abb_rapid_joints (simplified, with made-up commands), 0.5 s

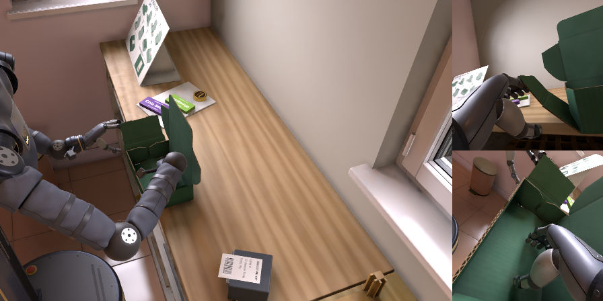R joints 49 28 -67 87 79 -60 -44, 493 -26 836, 1 1 -100, 2 100 1, 70, tips 15 3 124, 22 88 125, 4 88 125, -12 90 122, -27 92 108. L joints -32 29 -25 117 -102 -43 139, 396 205 873, 85 -17 -50, -52 -38 -77, 69, tips 15 -4 124, 21 -89 125, 4 -89 125, -12 -90 121, -27 -91 109. Torso joints 737. Base. Camera 281 -1020 1945, 29 67 -69, 93 -37 4
T_ROB_R: MoveAbsJ [48.9,28.2,-66.6,86.9,79.3,-59.9,-44.2], v10, fine, tool0;
T_ROB_R: g_MoveTo 69.7;
T_ROB_R: Set_thumb [14.9,3.3,123.8];
T_ROB_R: Set_index [21.5,88.4,125.1];
T_ROB_R: Set_middle [4.5,87.5,124.6];
T_ROB_R: Set_ring [-12.2,89.7,121.9];
T_ROB_R: Set_little [-27.4,91.6,108.4];
T_ROB_L: MoveAbsJ [-31.7,28.7,-24.9,116.8,-102.4,-42.9,139.3], v10, fine, tool0;
T_ROB_L: g_MoveTo 69.4;
T_ROB_L: Set_thumb [15.2,-4.5,124.3];
T_ROB_L: Set_index [21.1,-88.7,125.4];
T_ROB_L: Set_middle [3.7,-89.1,125.2];
T_ROB_L: Set_ring [-12.3,-89.7,121.2];
T_ROB_L: Set_little [-27.3,-91.1,108.6];
Set_torso [737.0];
Set_base [0.0,0.0,0.0];

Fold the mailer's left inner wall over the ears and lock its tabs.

T_ROB_R: MoveAbsJ [48.2,27.8,-67.2,85.2,79.1,-59.7,-45.2], v20, fine, tool0;
T_ROB_R: g_MoveTo 68.4;
T_ROB_R: Set_thumb [14.9,5.8,124.9];
T_ROB_R: Set_index [20.4,88.5,125.4];
T_ROB_R: Set_middle [4.3,88.6,125.0];
T_ROB_R: Set_ring [-12.1,89.8,122.0];
T_ROB_L: MoveAbsJ [-28.0,22.6,-25.8,128.9,-62.2,-33.9,104.2], v200, fine, tool0;
T_ROB_L: g_MoveTo 69.6;
T_ROB_L: Set_thumb [15.3,-4.6,124.3];
T_ROB_L: Set_index [21.5,-89.4,125.3];
T_ROB_L: Set_middle [3.7,-89.2,125.3];
T_ROB_L: Set_little [-27.4,-91.7,108.3];
Set_torso [735.3];
